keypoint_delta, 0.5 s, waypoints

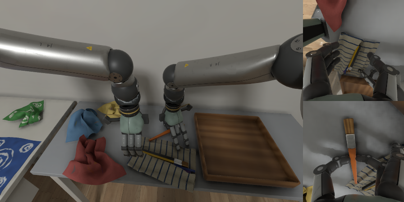R 85 547 420, 1 100 -2, 48 -2 -88, 11, tips 0 -16 129, 23 93 137, 0 12 131, -23 94 136. L -53 470 308, 9 99 -12, 12 11 99, 70, tips 0 45 145, 23 -42 146, 0 -43 146, -23 -43 146. Base. Camera 550, 0 65 76, 100 0 0

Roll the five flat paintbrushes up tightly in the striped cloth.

R500500499504499495494500514t500503499i500491505m500495497r500497502 L500500500t500500500i500499500m500500500r500499500 B500500500
